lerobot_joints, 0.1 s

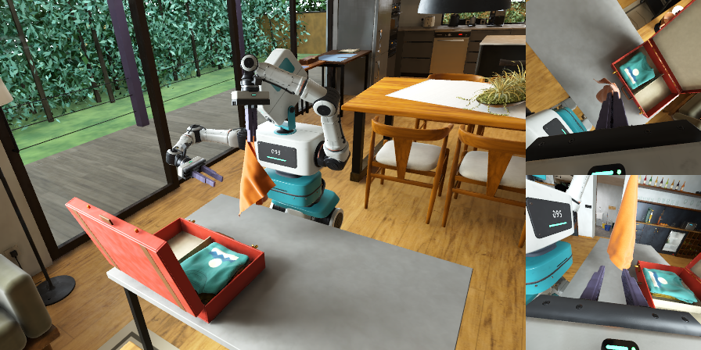R joints 87 84 -87 113 -17 64 -82, 365 -169 983, -3 97 -26, 100 3 0, 40. L joints 153 7 -101 63 -49 114 -59, 385 63 1223, 26 13 -96, 88 -44 18, 2. Torso joints 227. Base. Camera 1317 820 1672, -71 -55 -45, -58 81 -7
{"right_j1.pos": 87.2, "right_j2.pos": 84.0, "right_j3.pos": -87.1, "right_j4.pos": 113.3, "right_j5.pos": -17.1, "right_j6.pos": 63.7, "right_j7.pos": -82.2, "right_grip.pos": 32, "left_j1.pos": 153.3, "left_j2.pos": 7.4, "left_j3.pos": -100.6, "left_j4.pos": 63.1, "left_j5.pos": -49.4, "left_j6.pos": 114.3, "left_j7.pos": -59.5, "left_grip.pos": 2, "t1.pos": 226.6, "forward.pos": 0.0, "left.pos": 0.0, "turn_left.pos": 0.0}

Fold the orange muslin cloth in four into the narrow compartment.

{"right_j1.pos": 87.2, "right_j2.pos": 84.0, "right_j3.pos": -87.1, "right_j4.pos": 113.3, "right_j5.pos": -17.1, "right_j6.pos": 63.7, "right_j7.pos": -82.3, "right_grip.pos": 32, "left_j1.pos": 153.8, "left_j2.pos": 7.7, "left_j3.pos": -99.7, "left_j4.pos": 65.7, "left_j5.pos": -53.1, "left_j6.pos": 112.7, "left_j7.pos": -64.9, "left_grip.pos": 2, "t1.pos": 226.6, "forward.pos": -0.2, "left.pos": 0.0, "turn_left.pos": 0.0}
